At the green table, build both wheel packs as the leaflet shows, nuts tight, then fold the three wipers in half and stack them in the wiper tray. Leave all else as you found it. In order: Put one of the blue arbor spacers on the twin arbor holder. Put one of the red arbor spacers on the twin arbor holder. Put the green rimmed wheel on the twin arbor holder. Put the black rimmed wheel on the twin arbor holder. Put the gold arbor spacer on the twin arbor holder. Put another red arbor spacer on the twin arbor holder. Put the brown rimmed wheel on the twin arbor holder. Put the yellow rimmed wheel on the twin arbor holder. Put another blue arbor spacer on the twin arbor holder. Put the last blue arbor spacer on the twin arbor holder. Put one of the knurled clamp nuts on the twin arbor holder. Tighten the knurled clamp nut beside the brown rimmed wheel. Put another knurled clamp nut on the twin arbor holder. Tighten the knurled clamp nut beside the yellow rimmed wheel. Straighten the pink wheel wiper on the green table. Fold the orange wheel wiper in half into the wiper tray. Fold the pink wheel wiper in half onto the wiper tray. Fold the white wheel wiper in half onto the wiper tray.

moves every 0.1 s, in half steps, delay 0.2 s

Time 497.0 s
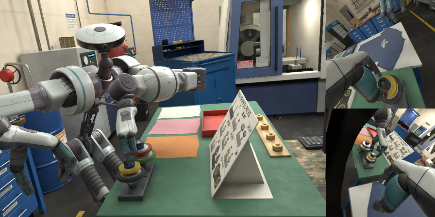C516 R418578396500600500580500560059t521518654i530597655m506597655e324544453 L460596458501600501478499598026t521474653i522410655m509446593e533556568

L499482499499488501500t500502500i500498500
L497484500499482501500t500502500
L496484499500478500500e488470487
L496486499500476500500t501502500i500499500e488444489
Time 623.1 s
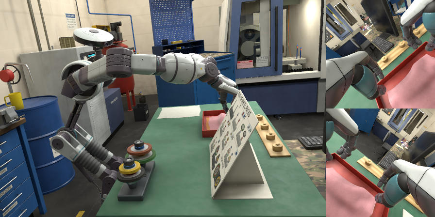C516 R580607581500600500600500498020t521538654i530579654m506578654e451524538 L587605628500600500406500535020t521462653i530422655m506422654e503554737

hold
L500498500
hold
hold
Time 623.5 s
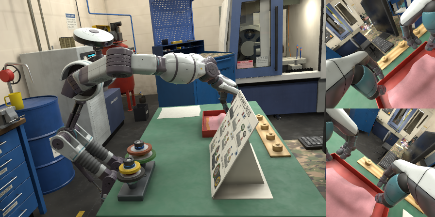C516 R580606581500600500600500498020t521538654i530579654m506578654e451524538 L587605628500600500406500535020t521462653i530422655m506422654e503554738

hold
R494500510 L492500509
R486500519t500499499i500501500m500501500 L486502519t500501500i500499500m500499500
R476500533 L478502534
R471500544t500499500m500502500 L470502546t500502500i500499500m500498500
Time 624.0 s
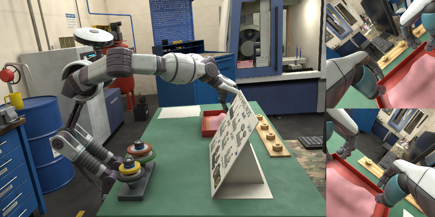C516 R579607582500600500600500498020t521538653i530579654m506578654e451523538 L586605629500600500406500535020t521462653i530422655m506422654e503554738

R464502556t500498500i500501500e494496498 L464502556500498500500i500499500e493498568
R458502562501498501500i500502500m500502500 L458504562t500502500i500499500e490496574
R455504562t500498500 L457502563i500498500m500499500e486498579
R457502563t500498500i500502500m500502500 L458504565m500498500e485500575
